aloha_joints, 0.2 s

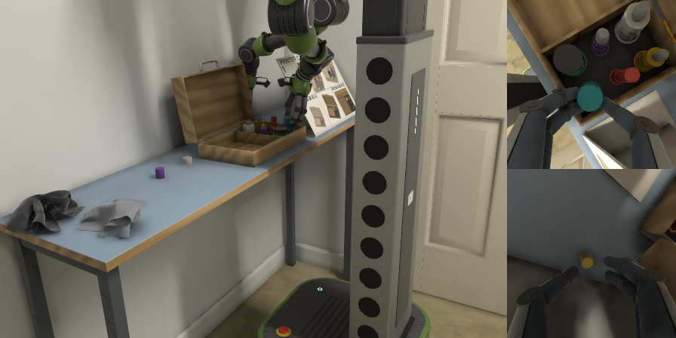R joints 5 8 66 -23 -52 -115, 526 -259 57, 0 24 -97, -56 81 20, 35, tips 0 -27 145, 12 26 146, -12 26 147. L joints -76 7 67 -44 -58 -126, 270 -156 73, 17 24 -96, 82 -58 0, 21, tips 0 18 145, 12 -24 146, -12 -17 145. Torso joints 845. Base. Camera -477 1200 443, 53 -78 -33, -84 -54 -4
[-1.335, 0.118, 1.171, -0.769, -1.016, -2.202, 0.17, 0.000, 0.018, 0.145, 0.012, -0.024, 0.146, -0.012, -0.017, 0.145, 0.084, 0.135, 1.153, -0.393, -0.907, -2.014, 0.28, 0.000, -0.027, 0.145, 0.012, 0.026, 0.146, -0.012, 0.026, 0.147, 0.845, 0.000, 0.000, 0.000]

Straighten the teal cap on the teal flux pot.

[-1.335, 0.126, 1.137, -0.781, -0.997, -2.180, 0.05, 0.000, 0.009, 0.142, 0.012, -0.017, 0.144, -0.012, -0.007, 0.142, 0.084, 0.135, 1.153, -0.393, -0.907, -2.014, 0.28, 0.000, -0.026, 0.145, 0.012, 0.026, 0.146, -0.012, 0.025, 0.146, 0.845, 0.000, 0.000, 0.000]
